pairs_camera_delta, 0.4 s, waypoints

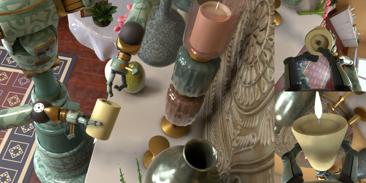R -100 84 797, 99 15 -5, 6 -8 99, 62, tips 0 -36 96, 0 37 97. L -71 5 788, -33 94 10, -66 -15 -74, 0, tips 0 0 97, 0 -7 72. Camera 902, 6 -58 -81

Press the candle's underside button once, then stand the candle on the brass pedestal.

R: position x=+0 y=+0 z=-1 rotation rx=-0.1 ry=+0.1 rz=+0.0 grip=-14 thumb thumb_x=+0 thumb_y=+38 thumb_z=-12 index index_x=+0 index_y=-53 index_z=-25 | L: position x=-5 y=+16 z=+3 index index_x=+0 index_y=+0 index_z=+0
